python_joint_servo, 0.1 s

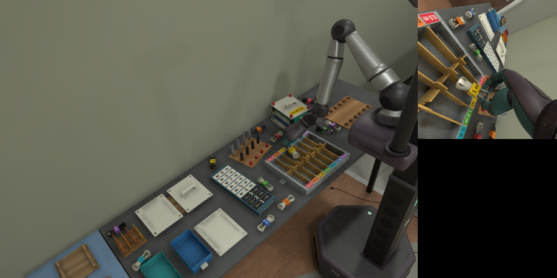R joints 10 60 31 127 -22 -31 -74, 403 219 114, 43 2 -90, 4 100 4, 22, tips 15 29 124, 24 67 125, 6 66 124, -10 43 56, -22 42 50. Torso joints 826. Base. Camera -389 1202 1298, 63 -41 -66, -63 -77 -12
arm.servo_j([0.170, 1.050, 0.542, 2.214, -0.381, -0.548, -1.293])
arm.gripper.move(0.022)
arm.move_thumb(0.015, 0.029, 0.124)
arm.move_index(0.024, 0.067, 0.125)
arm.move_middle(0.006, 0.066, 0.124)
arm.move_ring(-0.010, 0.043, 0.056)
arm.move_little(-0.022, 0.042, 0.050)
torso.move(0.826)
base.move(0.000, 0.000, 0.000)

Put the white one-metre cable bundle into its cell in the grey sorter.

arm.servo_j([0.174, 1.080, 0.528, 2.201, -0.400, -0.561, -1.301])
arm.gripper.move(0.007)
arm.move_thumb(0.018, 0.046, 0.119)
arm.move_index(0.022, 0.057, 0.122)
arm.move_middle(0.006, 0.059, 0.122)
arm.move_ring(-0.010, 0.042, 0.056)
